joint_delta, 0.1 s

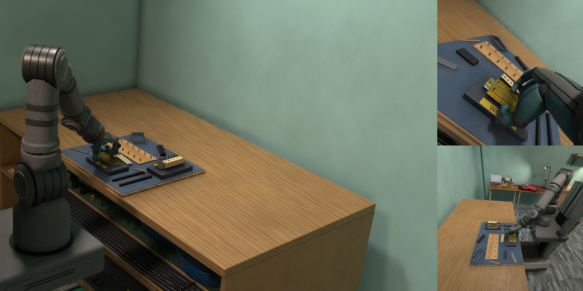R joints -91 1 -50 136 -82 21 118, 390 228 35, 11 16 -98, 99 2 12, 17, tips 14 19 90, 14 59 91, 5 38 53. Torso joints 456. Base. Camera -618 -1243 843, 65 66 -38, 73 -67 10

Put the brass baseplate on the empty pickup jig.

R500501500500499499501503t500498500i500502500m500500500 B500500500
